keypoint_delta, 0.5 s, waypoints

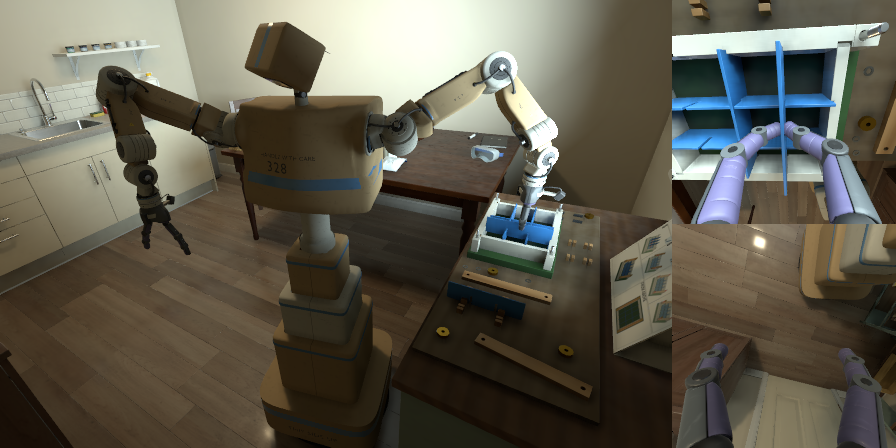R -544 565 904, 0 100 0, 95 0 -30, 126, tips 0 -74 146, 0 74 147. L 555 598 987, 0 100 5, -53 4 -85, 0, tips 0 6 145, 0 -9 146. Base. Camera 713, -3 49 87, 100 6 0

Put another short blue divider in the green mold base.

R500500500500500500500500500 L499515500500499499500499499t500486493i500521489
